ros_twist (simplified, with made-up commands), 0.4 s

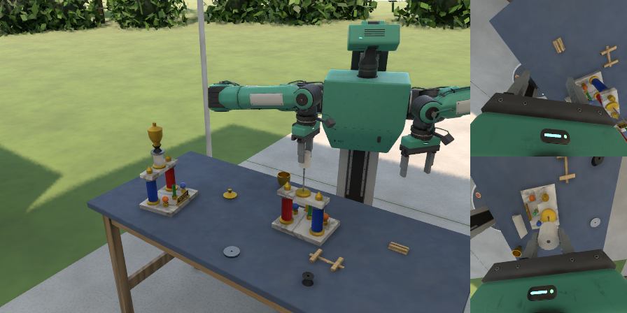R 504 -167 300, 1 0 -100, 94 -33 1, 39. L 462 183 272, 0 0 -100, 53 -85 0, 78. Base. Camera 1739 16 869, -86 -30 -42, -32 95 -3

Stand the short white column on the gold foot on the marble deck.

right_twist: {linear: {x: 0.001, y: 0.000, z: -0.018}, angular: {x: 0.00, y: 0.00, z: 0.00}}
right_gripper: {position: 0.000}
left_twist: {linear: {x: 0.000, y: 0.000, z: 0.000}, angular: {x: 0.00, y: 0.00, z: 0.00}}
left_gripper: {position: 0.078}
cmd_vel: {linear: {x: 0.000, y: 0.000}, angular: {z: 0.000}}
